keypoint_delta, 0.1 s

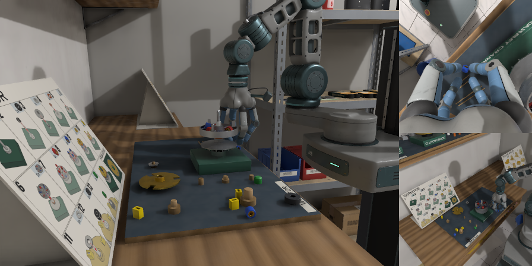R 115 236 902, 0 100 0, -98 0 -18, 29, tips 0 -24 157, 24 0 158, 0 24 158, -24 0 158. Base. Camera 1154, -1 24 97, 100 2 0

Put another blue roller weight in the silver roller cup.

R499510499497500500505500501i500500500m500501500r499500500 B500500500
